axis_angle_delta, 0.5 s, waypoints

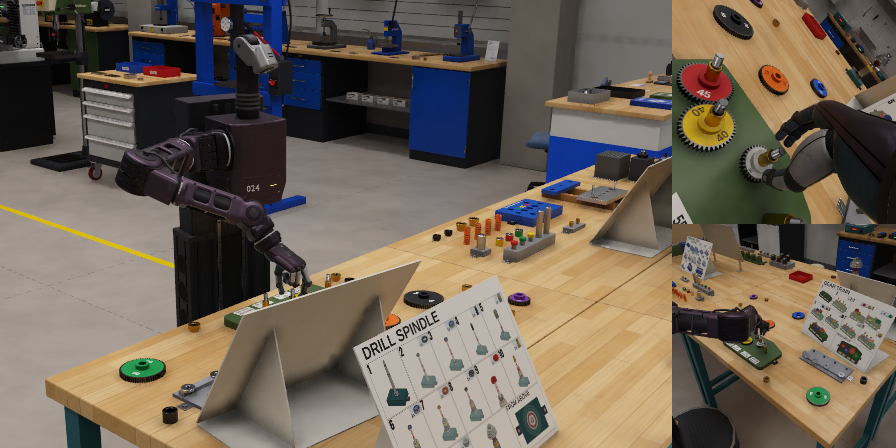R 462 -125 938, 0 0 -100, 79 62 0, 36, tips 12 15 105, 20 63 106, 6 64 106, -8 34 53, -18 33 49. Base. Camera 2054 -1138 1671, -78 56 -29, 58 82 2

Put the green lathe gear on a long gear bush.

position: 1.2 -7.0 6.0; rotation: 0.01 0.00 -1.00 11.6; gripper: 4.2; thumb: 0.0 -0.3 0.0; index: 0.0 0.3 0.0; middle: 0.0 0.2 0.0; ring: 0.0 0.0 0.2; little: 0.0 0.0 0.0
base: 0.0 0.0 0.0
